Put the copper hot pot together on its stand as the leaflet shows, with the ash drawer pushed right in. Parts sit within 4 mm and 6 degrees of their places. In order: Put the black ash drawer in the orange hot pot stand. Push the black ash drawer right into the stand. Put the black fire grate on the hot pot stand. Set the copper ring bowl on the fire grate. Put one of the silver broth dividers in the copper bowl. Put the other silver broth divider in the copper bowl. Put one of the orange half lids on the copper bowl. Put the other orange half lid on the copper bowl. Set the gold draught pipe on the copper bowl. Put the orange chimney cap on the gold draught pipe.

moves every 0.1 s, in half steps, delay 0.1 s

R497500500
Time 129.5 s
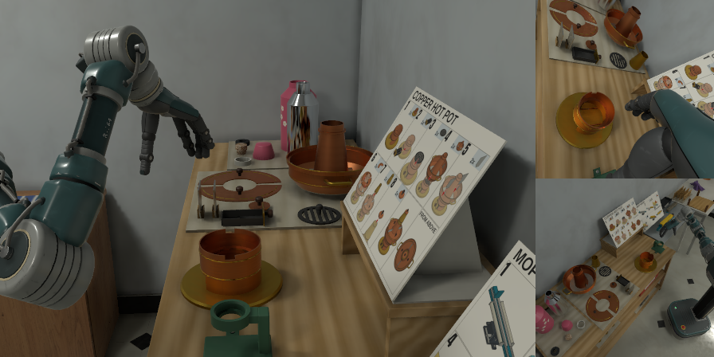C520 R456577480500600500558500581096t515488623i521606624m504606625r487607622l472604602e426587405

R497494500
R499484501e499486499
R497468503e499472499
R496454502e500460500
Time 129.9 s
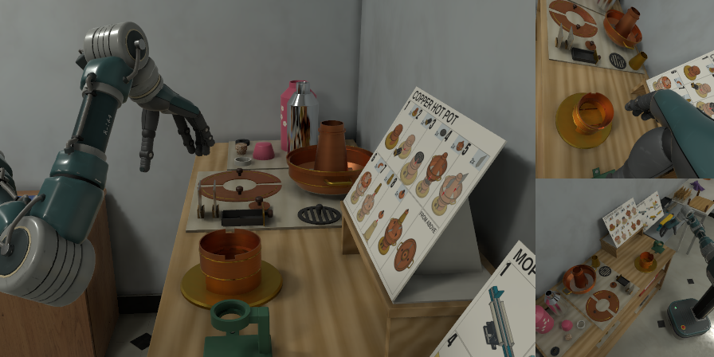C520 R456575480500600500558500581096t515488623i521606624m504606625r487607622l472604602e427586405

R496446502e503456503
R497450500e501456501
R499458501e497462497
R499460501e497462497
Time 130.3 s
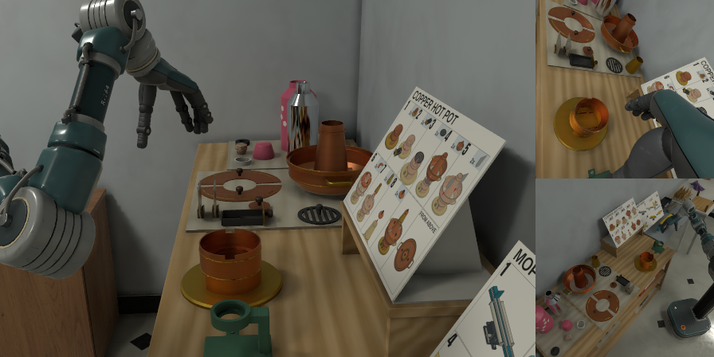C520 R456565480500600500558500581096t515488623i521606624m504606625r487607622l472604602e428576406

R497460500e497464497
R497464500e496466496
R497464500e497466500
R499460501e496462499
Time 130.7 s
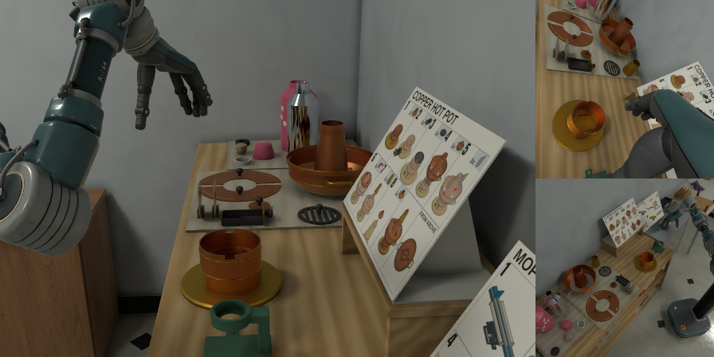C520 R456557480500600500558500581096t515488623i521606624m504606625r487607622l472604602e427568406

R499458501e494458497
R497464500e488460492
R497478500e491474495
hold
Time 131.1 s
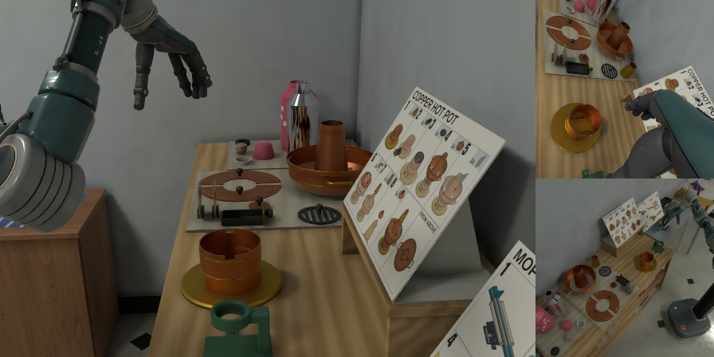C520 R456549480500600500558500581096t515488623i521606624m504606625r487607622l472604602e427560405

hold
hold
R496496502 B502503496
B507507488
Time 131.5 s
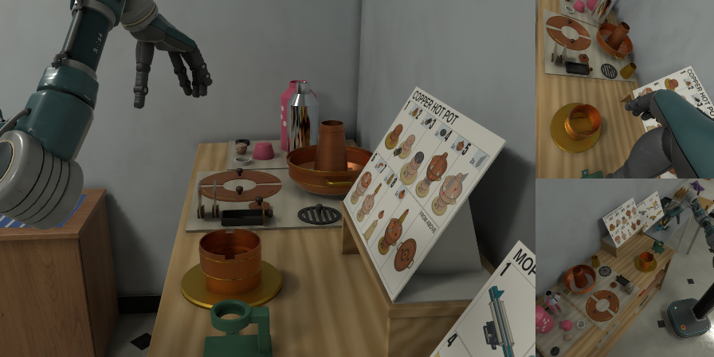C520 R456549480500600500558500581096t515488623i521606624m504606625r487607622l472604602e426559405

B513514478
B518520468
B523526459
B528530451
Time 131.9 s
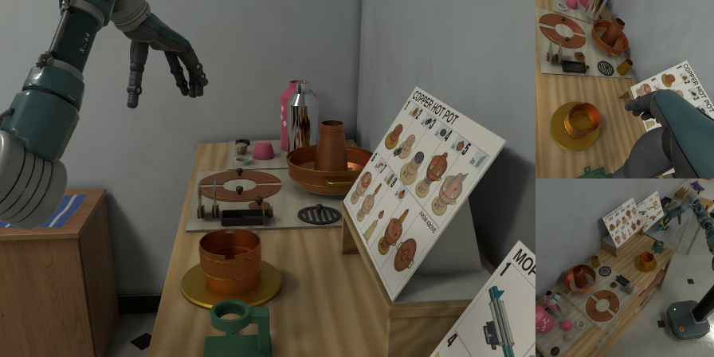C520 R454549479500600500564500577096t515488623i521606624m504606625r487607622l472604602e421558406

B533535444
B538539437
B542542430
B545545425
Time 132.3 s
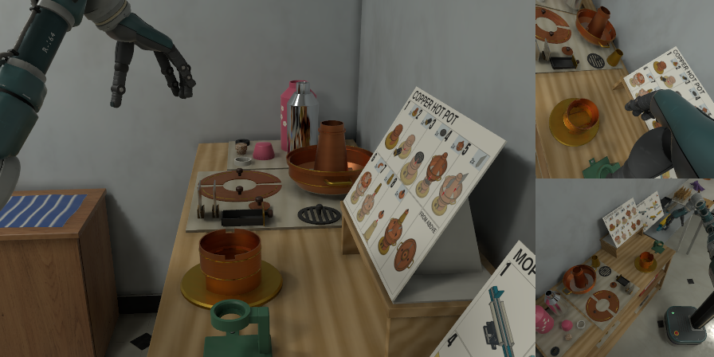C520 R448549478500600500576500565096t515488623i521606624m504606625r487607622l472604602e405558412

B547547421
B549549418
B550550415
B551551414
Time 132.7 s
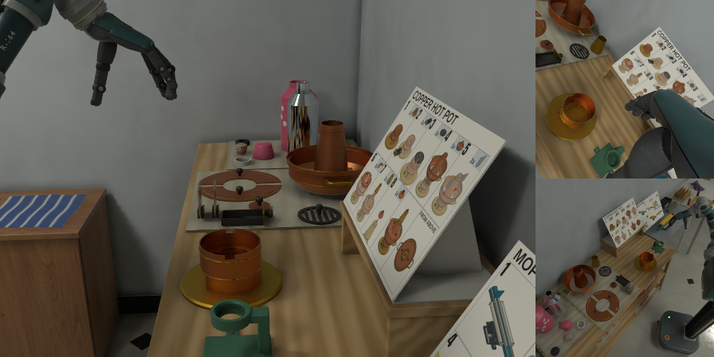C520 R441549479500600500589500546096t515488623i521606624m504606625r487607622l472604602e384558424

B551550415
B550549417
B548548419
B546547422
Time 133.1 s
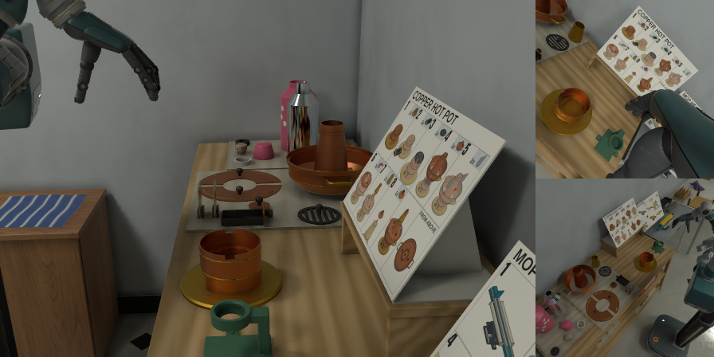C520 R435549481500600500597500523096t515488623i521606624m504606625r487607622l472604602e365559442

B543544427
B540540433
B536536439
B531533446
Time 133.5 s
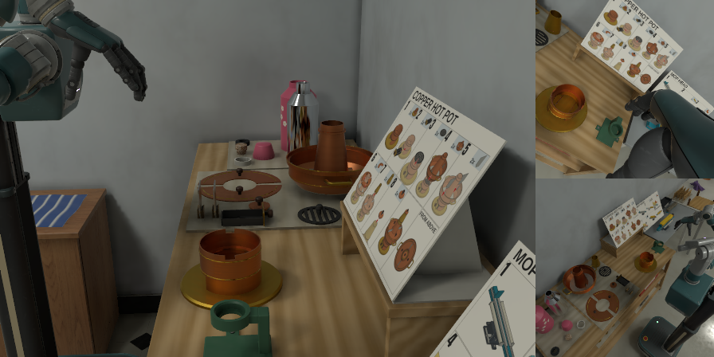C520 R429549484500600500600500502096t515488623i521606624m504606625r487607622l472604602e353559460

B526528454
B521523463
B515517473
B510511482
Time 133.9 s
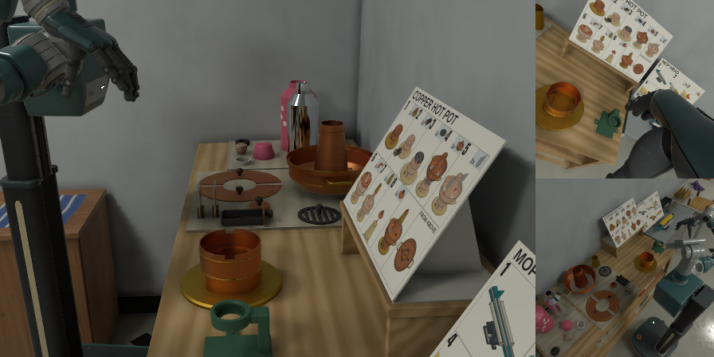C520 R427549486500600500599500490096t515488623i521606624m504606625r487607622l472604602e347559474

B504505492
hold
hold
hold
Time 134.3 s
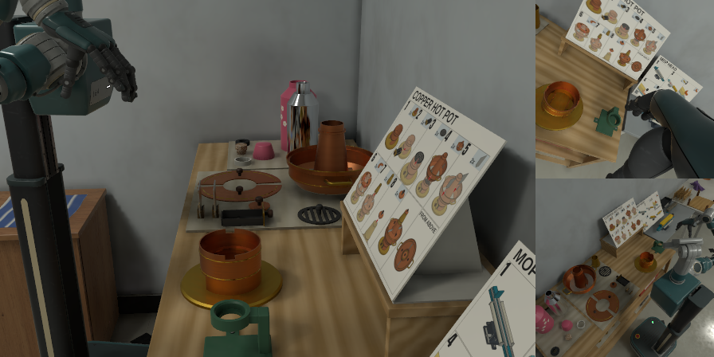C520 R426549486500600500599500487096t515488623i521606624m504606625r487607622l472604602e346559477

hold
hold
hold
hold
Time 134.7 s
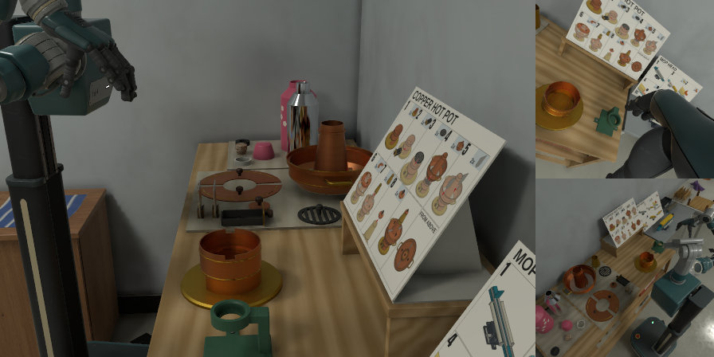C520 R426549487500600500599500488096t515488623i521606624m504606625r487607622l472604602e346558477

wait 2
Ri501500500m501500500r500484501l500495502
Ri502500500r500456492l502471507
Ri502500500m502500500r502439465l506443491
Rr503454448l507443463
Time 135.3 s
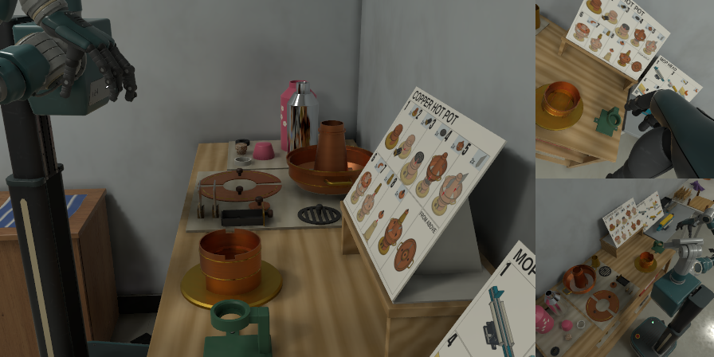C520 R426549487500600500599500487096t515488623i523605624m505606625r487573618l473584609e346558477

Rl504469455
Rl501493468
Rl500500490
Rr500501496l501500496
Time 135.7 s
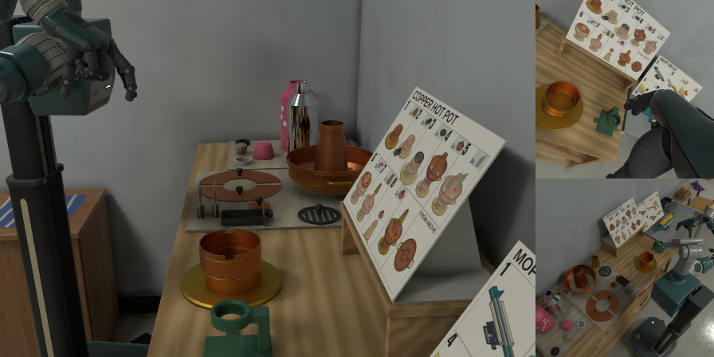C520 R426549487500600500599500487096t515488623i523606624m506606625r490540570l478539562e346558477

Rr500501496
R499502501
R499506499501498501500
R498510496503498503500
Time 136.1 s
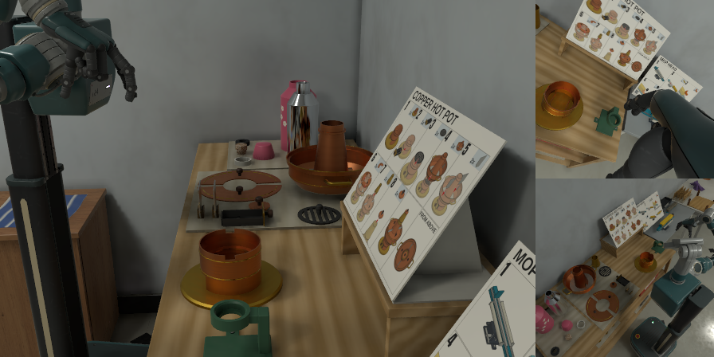C520 R426549487500600500599500488096t515488623i523606624m506606625r490540566l479539560e346559477

R497514494504498501500e495514506
R495518493506496503500e497524506
R495522490507494504500e495526506
R497528489509494502500e495526509
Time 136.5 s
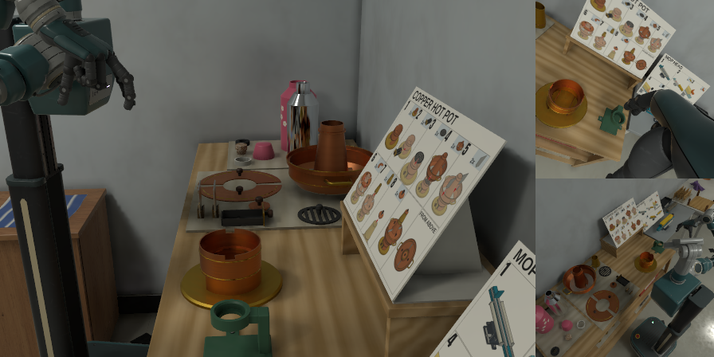C520 R425553485498600504599503490096t515488623i523606624m506606625r490540566l479539560e346561478

R497534489509492502500e493532510
R497538489511490502500e495534512
R498544490513490504500e501538511
R502550491514488502500e502542513
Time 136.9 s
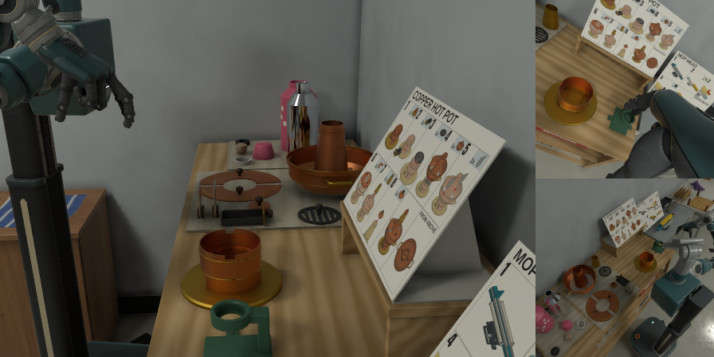C520 R424560482495599511600505497096t515488623i523606624m506606625r490540566l479539560e345567480

R505556494514486502500e503546514
R507560498516482501500e508548515
R509564502518480501500e511552518
R513570509520478499500e517554520
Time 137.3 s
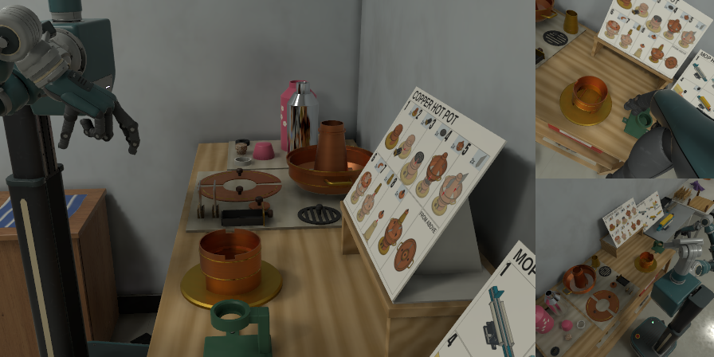C520 R425572481492597521599506509096t515488623i523606624m506606625r490540566l479539560e346576482

R521574516520476496500e521556522
R528576526521474495500e528560523
R534578534522470493500e535560524
R540578545522468490500e542560528
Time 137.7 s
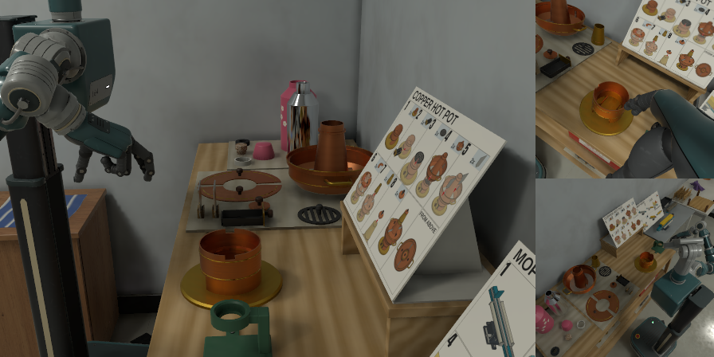C520 R430587485489593535596501527096t515488623i523606624m506606625r490540566l479539560e351587486

R547578556524466489500e550558529
R554574568523462486500e557556530
R560570579523460483500e564552531
R564564590522458482500e571550535
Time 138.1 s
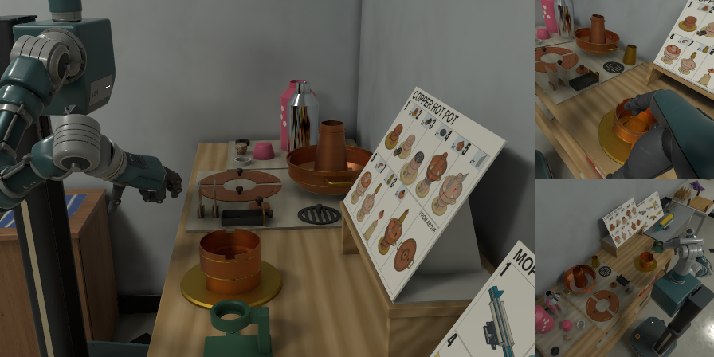C520 R440603498486587547585487550096t515488623i523606624m506606625r490540566l479539560e361599492

R567558602520456481500e577544537
R570548613520454478500
R571538624520452475500
R569530633519450474500e593524541
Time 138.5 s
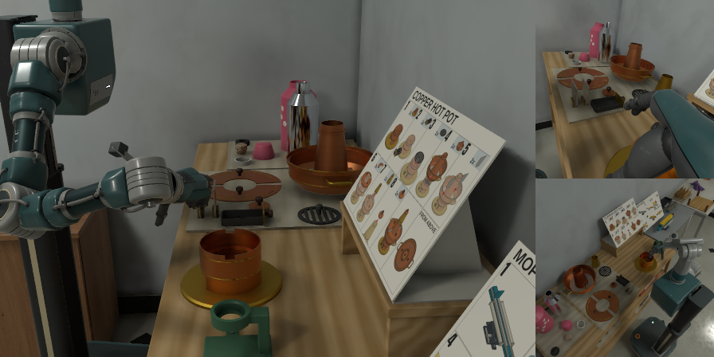C520 R455615520481582554562467571096t515488623i523606624m506606625r490540566l479539560e377608500

R565520637516448474500e595514541
R558512642514448472500e597506542
R552504645513448471500e598500546
R544500645510448471500e598490546
